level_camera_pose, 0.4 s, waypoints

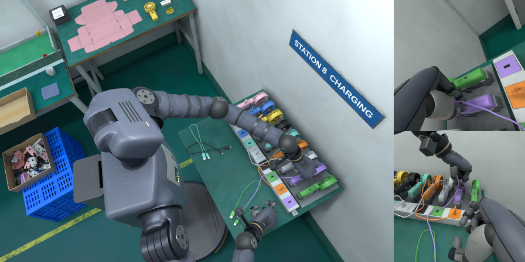R 120 1100 202, -7 82 57, 94 -13 30, 12, tips 18 28 106, 17 66 108, 7 44 74, -10 41 66, -21 40 59. L 308 1123 326, 12 99 8, -67 2 74, 0, tips 12 -39 125, 17 -52 126, 7 -44 67, -10 -42 59, -22 -40 54. Base. Camera 1224, -12 88 45, 99 14 0
R530775300493582557594487530012t500500500i500500500m500500500r500500500l500500500 L577781331512599508433502574000t500500500i500500500m500500500r500500500l500500500 B500500500

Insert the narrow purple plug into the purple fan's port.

R528777300496582556596488524013l500500499 L577781332511599509433500574000t503494497i500504498m500500502r500500502l501500502
